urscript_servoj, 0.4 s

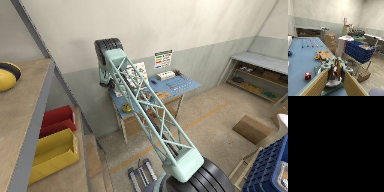R joints -5 64 78 -51 95 -31, 789 -199 125, -49 -82 -30, -86 51 1, 8. Torso joints 165. Base. Camera 55 169 744, 67 -37 -64, -49 -87 0
servoj([-0.0840, 1.1215, 1.3676, -0.8943, 1.6658, -0.5329])
rq_move(244)
set_torso([0.165])
set_base([0.000, 0.000, 0.0000])

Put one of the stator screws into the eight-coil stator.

servoj([-0.0847, 1.1361, 1.3693, -0.8937, 1.6428, -0.5244])
rq_move(255)
